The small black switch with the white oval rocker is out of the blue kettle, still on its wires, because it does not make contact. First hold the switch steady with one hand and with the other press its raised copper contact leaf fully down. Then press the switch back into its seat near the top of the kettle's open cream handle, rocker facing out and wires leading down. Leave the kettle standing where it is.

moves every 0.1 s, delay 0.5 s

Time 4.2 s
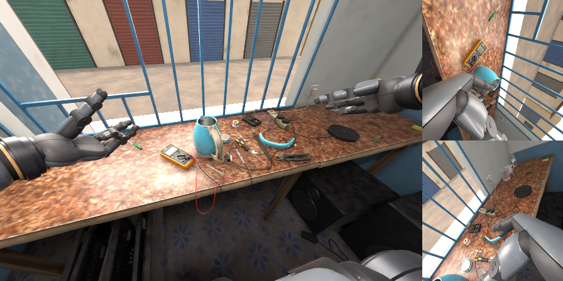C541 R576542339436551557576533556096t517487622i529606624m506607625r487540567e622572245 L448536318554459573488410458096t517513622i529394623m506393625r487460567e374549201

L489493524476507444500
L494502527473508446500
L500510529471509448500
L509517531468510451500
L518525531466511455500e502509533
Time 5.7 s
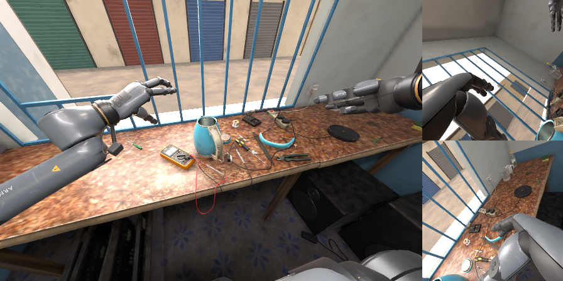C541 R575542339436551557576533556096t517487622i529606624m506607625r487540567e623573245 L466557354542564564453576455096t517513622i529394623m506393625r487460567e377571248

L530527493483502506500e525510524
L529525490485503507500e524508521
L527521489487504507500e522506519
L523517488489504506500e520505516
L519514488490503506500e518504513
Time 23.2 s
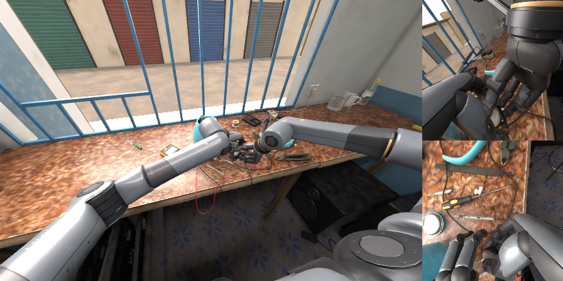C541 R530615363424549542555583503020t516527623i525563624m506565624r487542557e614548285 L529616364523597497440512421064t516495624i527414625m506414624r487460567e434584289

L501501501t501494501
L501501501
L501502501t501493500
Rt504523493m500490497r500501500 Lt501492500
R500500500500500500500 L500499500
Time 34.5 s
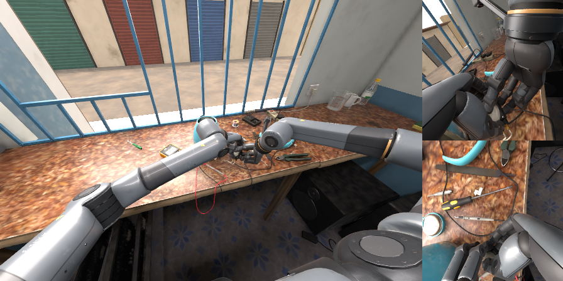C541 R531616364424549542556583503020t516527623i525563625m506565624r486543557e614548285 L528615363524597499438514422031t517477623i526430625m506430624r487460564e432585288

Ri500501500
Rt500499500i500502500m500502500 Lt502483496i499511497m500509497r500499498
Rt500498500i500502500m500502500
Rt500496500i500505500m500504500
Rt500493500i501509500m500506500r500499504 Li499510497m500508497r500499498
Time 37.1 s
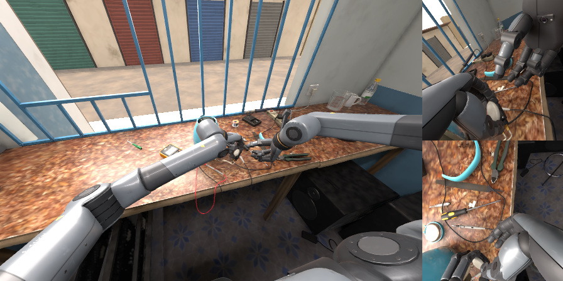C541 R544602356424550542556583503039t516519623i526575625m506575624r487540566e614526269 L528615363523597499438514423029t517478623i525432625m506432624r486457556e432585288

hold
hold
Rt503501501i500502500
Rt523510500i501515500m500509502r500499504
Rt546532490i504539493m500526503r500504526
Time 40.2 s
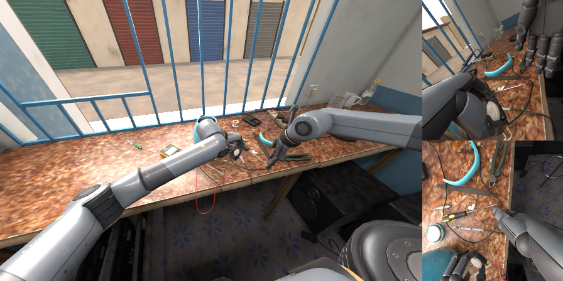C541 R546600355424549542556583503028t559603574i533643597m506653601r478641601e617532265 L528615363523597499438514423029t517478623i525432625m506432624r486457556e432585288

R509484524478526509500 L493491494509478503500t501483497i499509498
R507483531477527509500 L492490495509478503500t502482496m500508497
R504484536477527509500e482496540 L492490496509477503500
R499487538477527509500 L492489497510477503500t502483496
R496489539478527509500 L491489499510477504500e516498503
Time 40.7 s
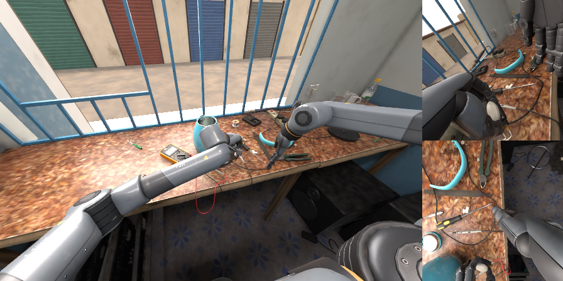C541 R549596359430553549547585476028t559603574i533643597m506653601r478641601e616531271 L526614362519597514458521412029t516478623i525432625m506432624r486457556e432591285

R492493539478528509500 L491489500509477504500
R488495539478527509500 L492489502509477503500
R483499538478527509500 L492490503509478503500e523492505
R479502536478528509500 L491491504508479504500e520483510
R475504533478528509500 L490492506507482503500e514479511
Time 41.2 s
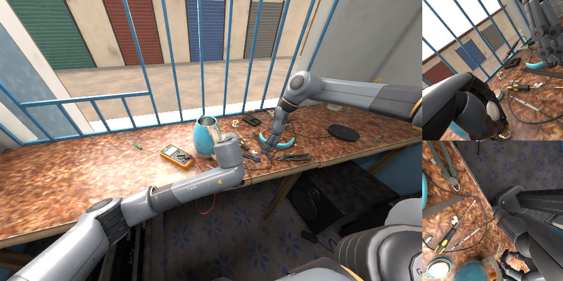C541 R551589377447565554508567426028t559603574i533643597m506653601r478641601e605531293 L521608360504593536496536407029t516477623i525432625m506431624r486457556e438594284

R474506529479527508500 L490492507505487502500e509480510
R479505520485520506500 L493494505503493501500e505487506
R488504510492511503500 L496497502e501495503
R494502504496507502500 L499498500
R495502502497506502500 L500498500500500501500
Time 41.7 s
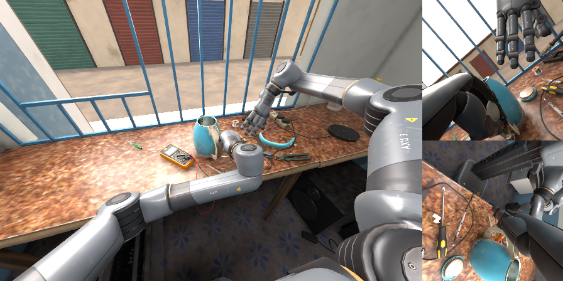C541 R543588397461580545456527414028t559603574i533643597m506653601r478641601e582540316 L515602362481586548530551420029t516477623i525432625m506432624r486457556e448588288

R495502503497505502500 L499498501
R494503504496505501500 L498499502
R493503505495505501500 L497499503
R492502504496505502500e484512504
R491503502496505502500e492505502 L498499501
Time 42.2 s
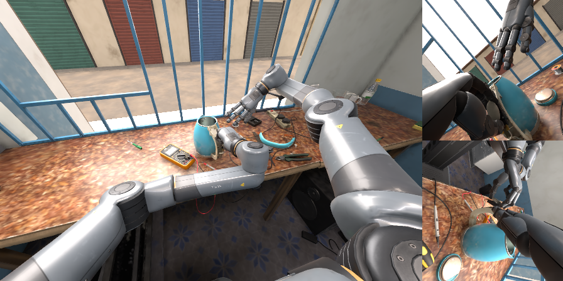C541 R535590404465586537433504426028t559603574i533643597m506653601r478641601e570548322 L512600364476584549536555425029t516477623i525432625m506432624r486457556e449584289

R493502502495506502500 L499498501
R487504504492510503500e493504501 L498498502e499501502
R479509506487515505500e496507501 L496499504e498504502
R475511507484519507500e495506501 L495498505t503483496e498502502
R476511505484519507500e501482500 L496497505e499499501
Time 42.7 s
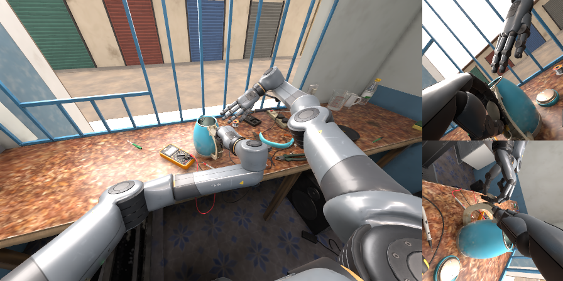C541 R531592406465588533426496433028t559603574i533643597m506653601r478641601e563554324 L512600365475584549536555425029t516477623i525432625m506432624r486457556e449584289

R478511500484518506500e510474499 L497499504e499498501
R481511497484519506500e515483497 L498499502
R476512495485519507500e518490496 L498499502
R475513493485519507500e521492495 L498499503
R476511492487516506500e519496495 L498499503500499499500
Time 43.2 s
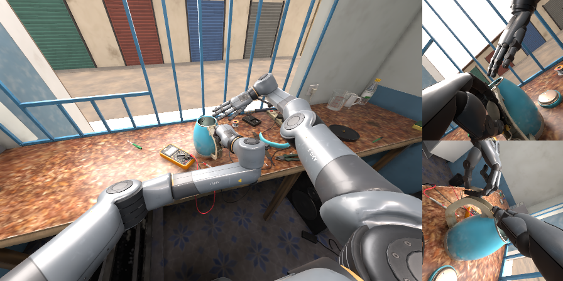C541 R521596408465591523413477457028t559603574i533643597m506653601r478641601e560554324 L510599367475583549536555425029t517477623i525432625m506432624r486457556e448584289

R480509491491511505500
R484508491495507503500 L499501500500500500500t502488497i500507498m500506498
R488505493498503501500
R492503495
R495502497 Lm500505499
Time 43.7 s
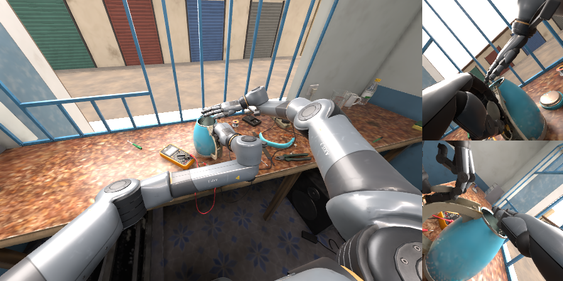C541 R508603405460591508408460499028t559603574i533643597m506653601r478641601e569548322 L509598369475583549536555425029t517477623i525432625m506432624r486457556e447583290

R498501499
hold
hold
L500499500
hold
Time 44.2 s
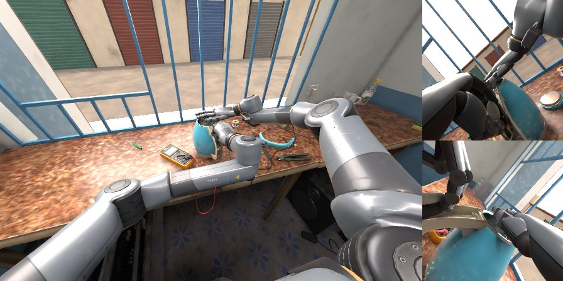C541 R502606402458590505410457510028t559603574i533643597m506653601r478641601e572547321 L508598369476584549537555425029t518477623i525432625m506432624r486457556e447583290

hold
Lt500488498m500506498
R499502500
R500507500
R500511499
R500511500
R500511500
R501510499
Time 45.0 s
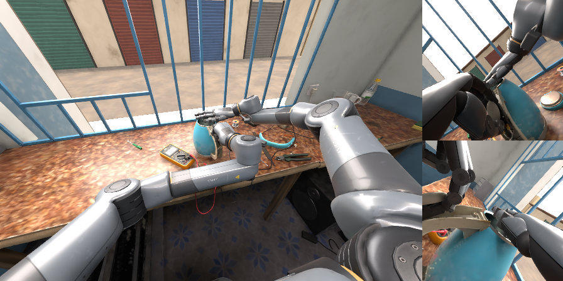C541 R501607401457590505410457510028t559603574i533643597m506653601r478641601e572548322 L508598369476584549537555425029t517478623i525431625m506432625r486457556e447583290

R500510500499500499500r500501498
R500510500
R501511500r500501498
R501512500i500497503r500500499
R501513500r500500499
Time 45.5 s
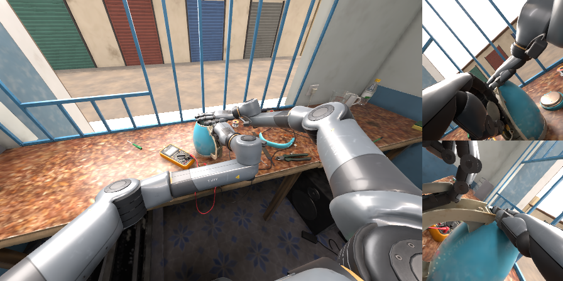C540 R501611402456590506411456510029t558603574i533644595m506653601r478644597e571551322 L508598369476584549537555425029t517478623i525432625m506432625r486457556e447583291

R501514500r500500498
Ri500497504r500500499
Rr500500497
Ri499496505r500501497
Rt501500500r500501496
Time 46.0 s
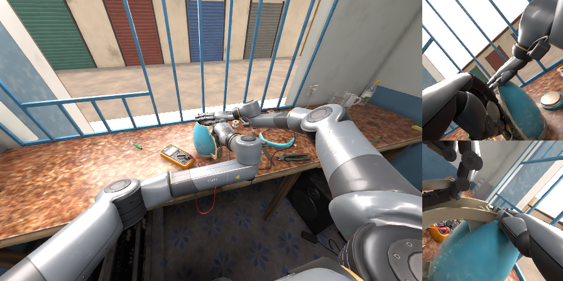C540 R501611402455589505411455510029t558603574i533644595m506653601r478645596e571552323 L508598369476583549537555425029t517478623i525432625m506432625r486457556e447583291

Rr500500499
Rr500498503 L499500504498499500500
R500514501i499495506 L498498507496498500500
Rt501499501i499494506m500499501r500498504 L498496511493498499500
Rr500499502 L497494513491497499500e505483506
Rt500499501i499494507 L496494514491496499500e506476509
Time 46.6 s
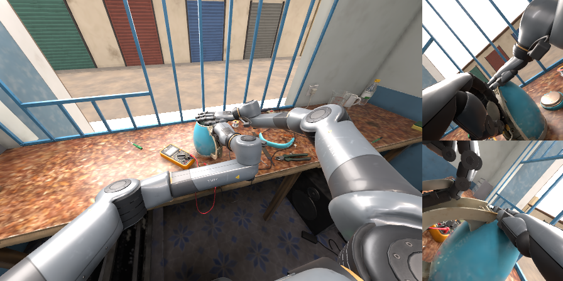C540 R501611402456589505411455511029t558603574i534645594m506653601r478646593e571552323 L508598369476583549537555425029t517478623i525432625m506432625r486457556e447583291

Rr500499502 L495495515491496499500t502486497e506475508
R501515500i499494507 L496497512491497498500m500507497e507480506
R501515500t501500500i499493507 L497498509492497499500t502484497i499508499m500508497e507485503
Rt500500501r500498502 L499500506494498499500t502483496e506490502
Rt501500500i499493507
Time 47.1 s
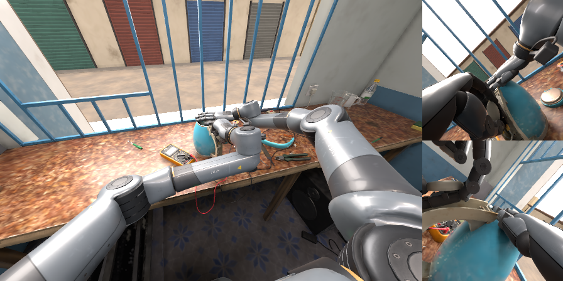C540 R501611402455589505411455511029t559603574i533644595m506653601r478645596e571552323 L507596373474588539540546421029t517478623i525432625m506432625r486457556e450576294

Rt501500500i499493508 L500501504i499509498
Rt502499500
hold
Rt500499501i499492508
Rr500498502
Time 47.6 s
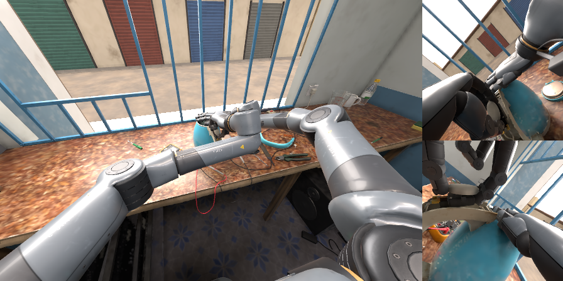C540 R501611402455589505412455511028t558603574i533643595m506653601r478645596e571552323 L506594376474593525546535418029t517477623i525431625m506432624r486457556e453569295

Ri499492508 L500502503
Rt501500500i499492508 L500503504
Rt501500500
R501515500t502500500i499492509
hold
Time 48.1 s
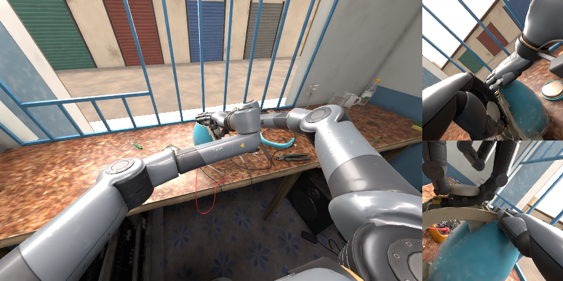C540 R501611402455589505412455511028t557603574i533643596m506653602r478644597e571552323 L506594376475593525545535418029t517477623i525431625m506432624r486457556e453569295

Rt501499500r500498503
Rt501500500 L500502504499501501500
Rt498500501 L500502505497502502500e500494501
Rt497501501 L501502505496502502500e500491501
L500502505496502501500e500491502
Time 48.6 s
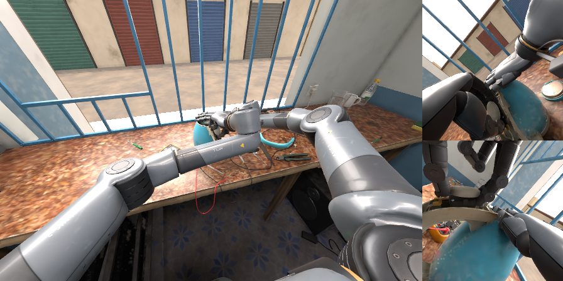C540 R501611402455589505412454511029t560603574i533644596m506653602r478644596e571552323 L506594377475593525545535418029t517477623i525431625m506432624r486457556e453569295

L500503504497502501500e500493502
L499504504e498494501
Rt499500500 L500504503e498494501
Rt499500500 L500504503e498495501
Rt498500500 L500504503e499497501
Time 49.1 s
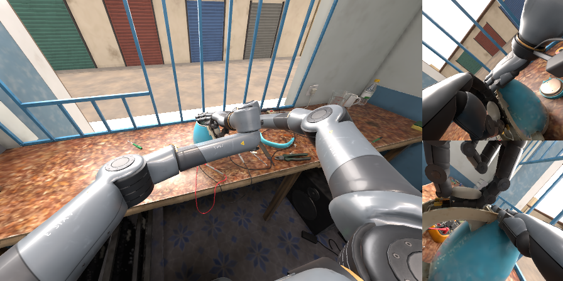C540 R501611402454589505412454511029t560603574i533643596m506653602r478645597e571552323 L506595377473594522542532415029t517477623i525431625m506432624r486457556e454566296

hold
Rr500497502
hold
Rt503499500r500498501
Rr500498502
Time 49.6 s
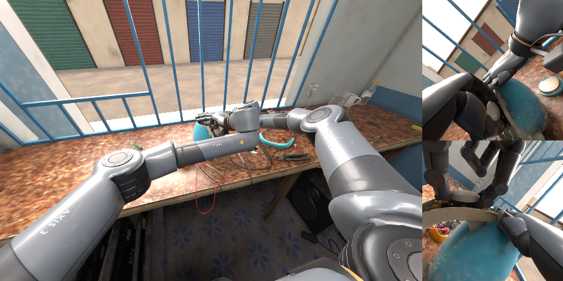C540 R501611402454589505412454511027t556604574i533643596m506653602r478645597e571552323 L506596378472594521541532414029t517477623i525431625m506432624r486457556e453563296

Rt504499500i499491508r500497502 L500502503499500500500
L500503502
Rr500498502 L501503502499501500500
R501515500t503499500i499490509 L501504502
Rt501500501r500499502 L501506502499501500500
Ri499490510r500498503 L501507502
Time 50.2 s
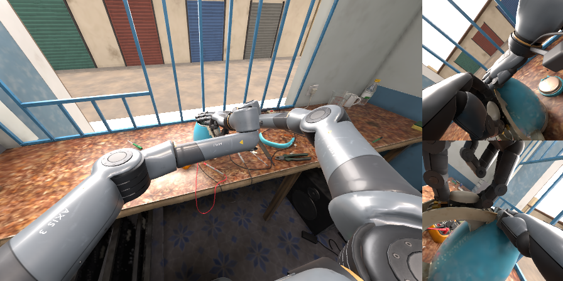C540 R501611402454589505412454510027t555604574i533643596m506653602r478644597e571552323 L506596378472594521541531414029t517477623i525431625m506432624r486457556e453563296

Rt501499501i499491509 L501508503
Rt501499500i499491509 L501511502
Rt501500500i499490510 L501513502t501485497i499511497m500510497
R501516500t502499500 L501515502
Rr500497504 L500518503t501485497m500509497
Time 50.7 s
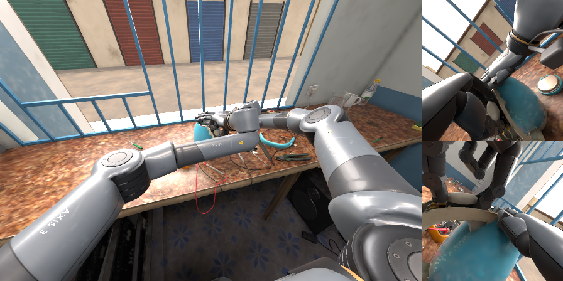C540 R501611402454589505412454510028t559603574i533643596m506653602r478644596e571552323 L506597378473594521540531414029t517477623i525431625m506432624r486457556e453564296

L500519504
R500517502t504499500i499490510r500498504
R500518503t504499500i499490511
Rt504499500
Rt504499500i499491510
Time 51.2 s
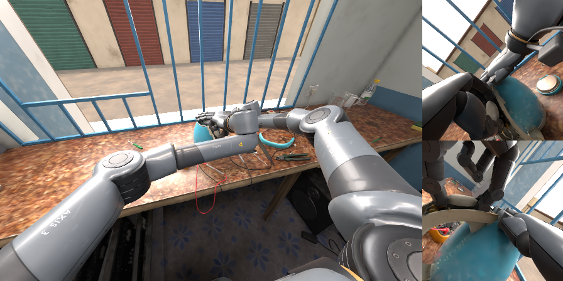C540 R501611403454589505412454510027t556604574i533642596m506653602r478644596e571553324 L506598378473594522540532414028t516475623i526431625m506431625r486457556e453565297

Rt504498500r501496504 L500519504
Ri499492508 L500519504e499500500
Rt504499500i499491509r501497503 L500522504e499499500
L499523505
Rt504499500i499492508 L499524506e501503500
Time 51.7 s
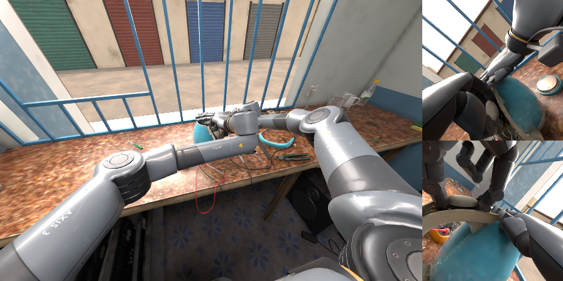C540 R501611403454589505412453511028t558603574i533643597m506653602r478645597e571553324 L506598378473594522540532414028t516475623i526430625m506430624r486457556e453565297

Rt504498500 Le501503500
R500519504
Rt503499500
hold
L498520507
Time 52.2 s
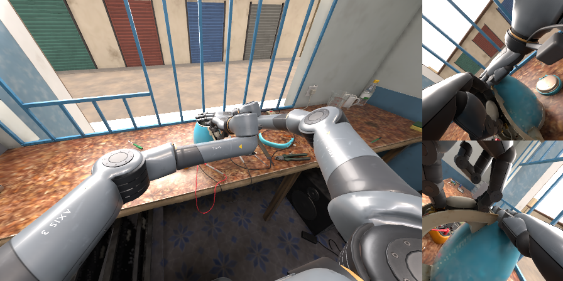C540 R501611403454588505412453510028t560603574i533643597m506653602r478645596e571553325 L506599378473593523540533415028t516475623i526430625m506430624r486457556e453563298

Rt502499500 L499515506
Rt502499500 L499510506
L499506505i499511498m500509498
Rr501497504 L500505504t501493499i500505499m500505499
Rt503498501 Lt500499500i500499500m500499500
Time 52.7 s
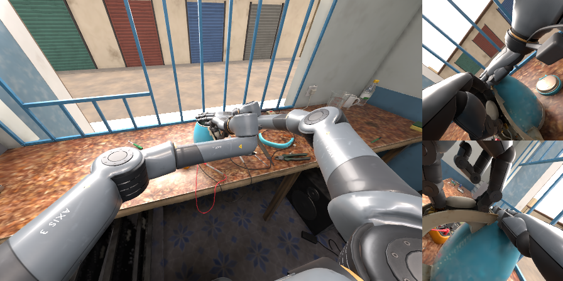C540 R501611403453588505412453510028t559603574i533643596m506653602r478645596e570553325 L506599378473593523540533415028t516475623i526430625m506430624r486457556e452563298

Lt500501500
Lt500501500i500498500m500498500
Rt503498501r501496504 Lt500502500i500498500m500498500
Rt503499501 Lt500503500i500496500m500497500
Rt505498500r501497503 Lt500506500i501492500m500494500r500501504
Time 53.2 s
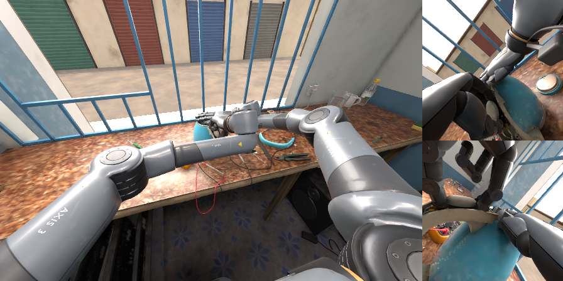C540 R501611403454589504412454511027t558604573i533643597m506653602r478645597e571553323 L506598378473594521540531414029t516475623i526430625m506430625r486457556e452562297

Rt504499500 L500505504i501492500m500493500r500502506
Rt504498500 Lt501505501i501492500r500502507
Rt505498500i499492507 Li501493500m500496500r500501505
Rr501497503 Lm500498499r500500504
Ri499493507 Li501494500r500500503
Ri499492508
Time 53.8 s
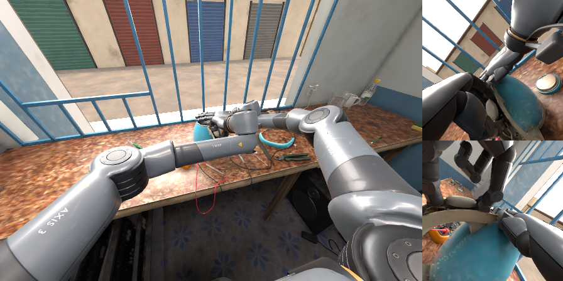C540 R501611403454589504412454511027t557604574i533642597m506653602r478644597e570553324 L506599378473594521540531414039t516480623i526426625m506424625r487458559e452562297

Rt506497500i499491509 Lm500501500
Rt507497500i499492509 L500503503
Rt507497501i499491509 L501502502m500502501
R501515498t508497501i499492508 L502500499m500502501
R501511498r501496504 L504496496i500496501m500503501
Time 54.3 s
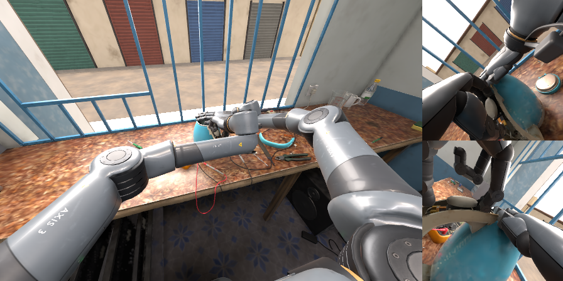C540 R501611403454589504412454511027t556604574i533642596m506653602r478645596e570553323 L506599377473594521540531414047t517484624i526422624m506419624r487460566e452562297

R501503498t505498500 L506491492m500503500
R501494499t504498500r501496504 L508486487i500500501m500503499
R502483499t502499500i499493508r501496504 L508482479500501500500i500503500m500504499e495490502
R506474499t496502500i499494506r500501500 L506479473500504500500i500505500e486484503
R513470498t494503500i500502498r500503498 L500478469500507500500i500504500m500501500e475477503
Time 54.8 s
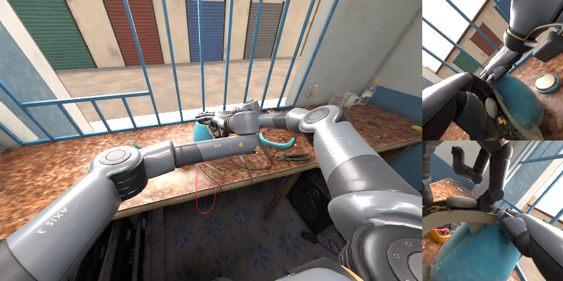C540 R501610402455589504412454511029t561602574i533642597m506653602r478644597e571552323 L507598376473594520540530413049t517484624i527418625m506420625r487460567e452562296

R519473496i501506494r500504496 L493481467500511500500i500503500m500499500e465476502
R526477497t498501500i501507492 L487485466499513500500e459484499
R531482496i501505495 L484487468499515500500i500501499
R531486497 L485490473499514501500
R528491496t501500500 L488494479499511501500
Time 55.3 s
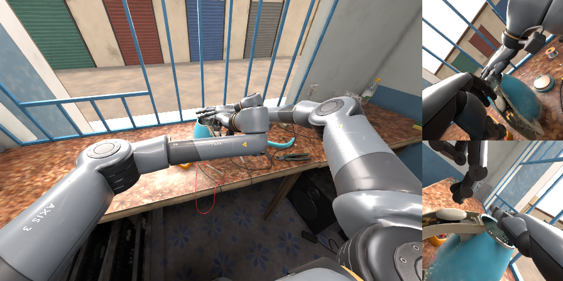C541 R504601401457590505411457510025t561602574i532635604m506652602r478642599e574545320 L509588364474594522535530411046t517484624i527420625m506424625r487460567e445555297

R521494497 L491497487499507500500
R515497499t498501500 L494499493500504500500
R508499500 L497500497500502500500
hold
hold
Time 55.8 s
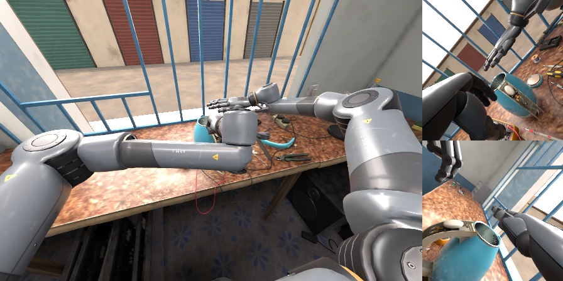C541 R520591399457590505410457510029t560603574i533643596m506652602r478644597e583539316 L503582349480594527512530405045t517484624i526422624m506422625r487460567e426551295

hold
Rt501500500
hold
Rt501500500 L500499498
hold
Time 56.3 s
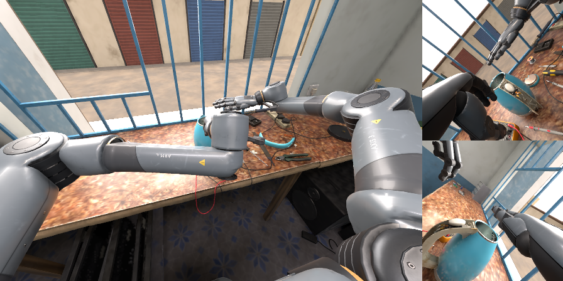C541 R524590399457590505410457510028t558603574i533643596m506652602r478644597e585539314 L501582347481594528508530405045t517484624i526422624m506422625r487460567e422551294

hold
L499500499
Rt499501500
hold
Rt499500500
Rt496501500
Ri500499501
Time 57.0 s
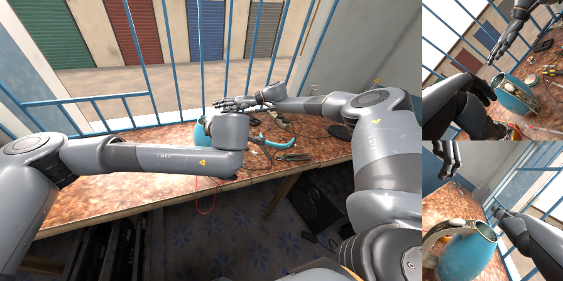C541 R524590399457590505410457510028t559603574i533643596m506652602r478644597e585539314 L501581346481594528508530405045t517484624i526422624m506422625r487460567e422551294

Rt494503500
hold
Rt498501500i500501499
Rt501500500
hold
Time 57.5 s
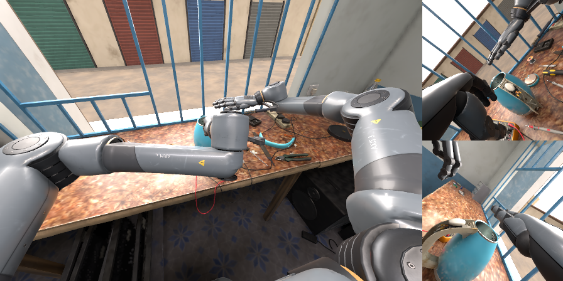C541 R524591399457590505410457510029t560602574i533643597m506652602r478644597e585539314 L501581346481594528508530405045t517484624i526422624m506422625r487460567e422551294

Rt501499500
Ri500499501
Rt500500501
Rt498501500
Rt499500500
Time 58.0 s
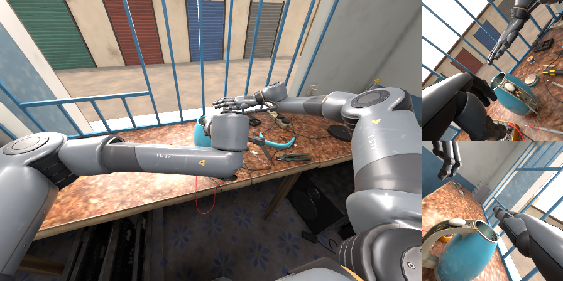C541 R524591399457590505410457510027t557604574i533643596m506652602r478644597e585539314 L501581346481594528508530405045t517484624i526422624m506422625r487460567e422551294

Ri500501499
